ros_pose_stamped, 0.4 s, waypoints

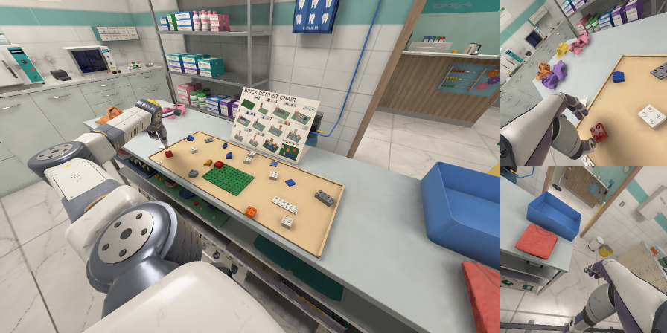R 351 -486 308, 0 0 -100, 100 0 0, 96, tips 15 -12 123, 21 106 124, 4 106 125, -13 107 122, -28 104 102. L 224 883 82, 0 0 -100, -15 -99 0, 44, tips 15 -17 124, 24 -76 125, 6 -76 125, -10 -40 66, -22 -39 60. Base. Head 52 39. Camera 103 67 517, 48 61 -63, 78 -62 0
right_pose: {position: {x: 0.3508, y: -0.4856, z: 0.3078}, orientation: {x: -0.707, y: -0.707, z: -0.001, w: 0.000}}
right_gripper: {position: 0.0960}
right_thumb: {thumb_x: 0.0149, thumb_y: -0.0120, thumb_z: 0.1231}
right_index: {index_x: 0.0211, index_y: 0.1056, index_z: 0.1242}
right_middle: {middle_x: 0.0039, middle_y: 0.1063, middle_z: 0.1253}
right_ring: {ring_x: -0.0126, ring_y: 0.1067, ring_z: 0.1216}
right_little: {little_x: -0.0281, little_y: 0.1044, little_z: 0.1022}
left_pose: {position: {x: 0.2236, y: 0.8831, z: 0.0821}, orientation: {x: 0.997, y: -0.077, z: -0.001, w: 0.001}}
left_gripper: {position: 0.0441}
left_thumb: {thumb_x: 0.0150, thumb_y: -0.0172, thumb_z: 0.1244}
left_index: {index_x: 0.0235, index_y: -0.0762, index_z: 0.1254}
left_middle: {middle_x: 0.0061, middle_y: -0.0765, middle_z: 0.1250}
left_ring: {ring_x: -0.0098, ring_y: -0.0402, ring_z: 0.0661}
left_little: {little_x: -0.0215, little_y: -0.0395, little_z: 0.0599}
base: {forward: 0.0000, left: 0.0000, turn_left: 0.000}
head: {pan: 0.901, tilt: 0.682}

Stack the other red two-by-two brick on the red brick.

right_pose: {position: {x: 0.3509, y: -0.4858, z: 0.3075}, orientation: {x: -0.707, y: -0.707, z: -0.001, w: 0.000}}
left_pose: {position: {x: 0.2240, y: 0.8811, z: 0.0303}, orientation: {x: 0.997, y: -0.081, z: -0.001, w: 0.000}}
left_gripper: {position: 0.0437}
left_thumb: {thumb_x: 0.0151, thumb_y: -0.0173, thumb_z: 0.1247}
left_index: {index_x: 0.0235, index_y: -0.0764, index_z: 0.1254}
left_middle: {middle_x: 0.0068, middle_y: -0.0761, middle_z: 0.1249}
left_ring: {ring_x: -0.0098, ring_y: -0.0403, ring_z: 0.0659}
left_little: {little_x: -0.0214, little_y: -0.0395, little_z: 0.0600}
base: {forward: 0.0000, left: -0.0001, turn_left: 0.000}
